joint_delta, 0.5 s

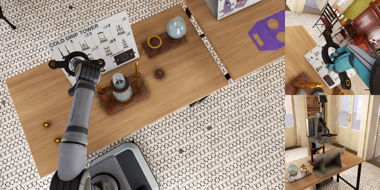R joints 6 11 -27 89 34 55 -52, 503 -161 396, -1 0 -100, 99 15 -1, 11, tips 14 30 104, 19 54 104, 4 52 102. Torso joints 572. Base. Camera 134 -228 1210, 21 -12 -97, -48 -88 0

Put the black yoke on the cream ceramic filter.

R728617481291628816195489t500516494i499492497m500492496 B500500500
